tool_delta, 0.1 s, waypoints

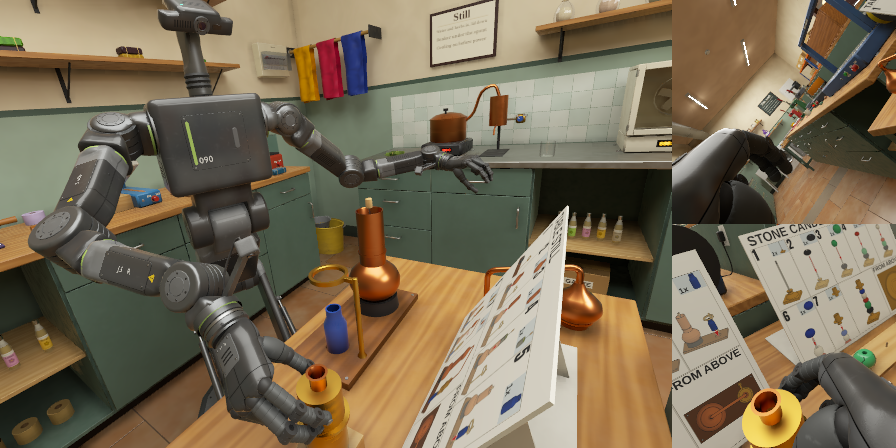R -59 331 304, 74 67 4, 6 0 -100, 49, tips 15 12 125, 24 77 126, 6 77 125, -10 40 63, -21 39 56. L 448 274 1040, 51 72 -47, -27 65 71, 54, tips 15 -12 124, 24 -81 125, 7 -82 126, -10 -40 66, -22 -39 59. Base. Camera 446, -4 33 94, 99 11 0

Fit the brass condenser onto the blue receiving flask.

R500501499499500501485t502525496i499487497m500488497r500500496l500500497 L500500500t500501500i500500500r500500500l500500500 B500500500
